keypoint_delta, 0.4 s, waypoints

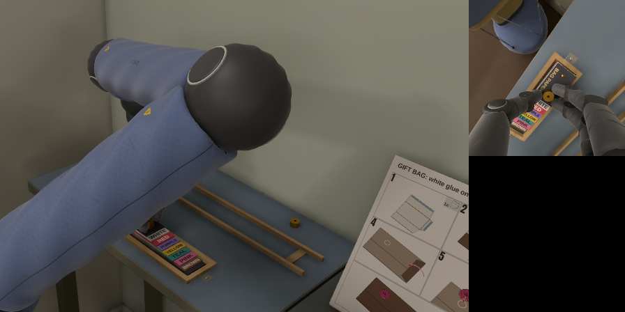R -148 720 1032, 1 100 0, 19 0 98, 17, tips 0 -20 177, 15 19 178, -15 20 178. Base. Camera 775, 2 48 87, 100 -4 0

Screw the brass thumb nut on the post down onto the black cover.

R503498499529499502469500498t500499500i500500500m500500500 B500500500
